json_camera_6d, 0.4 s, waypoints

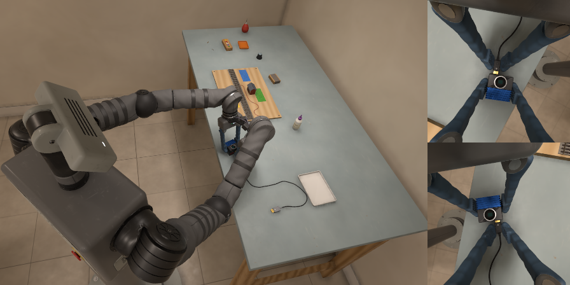R 117 50 1288, -24 39 89, 83 -40 39, 14. L 76 15 1313, 5 77 64, -84 38 -39, 48. Camera 1060, 9 -61 -79
{"right": {"position": [0.117, 0.050, 1.288], "rotation": [-0.508, -0.830, 0.232, 0.829, -0.397, 0.395], "gripper": 0.014}, "left": {"position": [0.076, 0.015, 1.313], "rotation": [0.536, 0.517, -0.667, -0.842, 0.376, -0.386], "gripper": 0.048}}

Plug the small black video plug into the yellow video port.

{"right": {"position": [0.106, 0.042, 1.292], "rotation": [-0.508, -0.834, 0.217, 0.824, -0.396, 0.405], "gripper": 0.000}, "left": {"position": [0.081, 0.025, 1.307], "rotation": [0.530, 0.506, -0.681, -0.846, 0.365, -0.388], "gripper": 0.038}}
